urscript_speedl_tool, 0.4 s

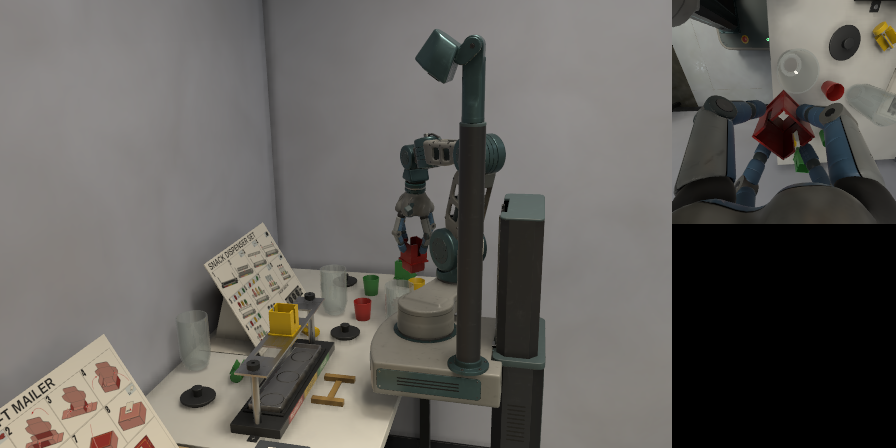R 205 590 1820, -2 100 9, -47 -9 88, 71, tips 0 -45 158, 36 0 162, 0 45 158, -35 0 162. Base. Camera 851, -1 28 96, 100 4 0

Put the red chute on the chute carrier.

speedl(in_tool([0.166, 0.154, -0.070, -0.13, 0.03, -0.21]), a=5)
rq_move(142)
set_thumb([0.000, 0.000, 0.000])
set_index([0.000, 0.000, 0.000])
set_middle([0.000, 0.000, 0.000])
set_ring([0.000, 0.000, 0.000])
set_base([0.000, 0.000, 0.000])
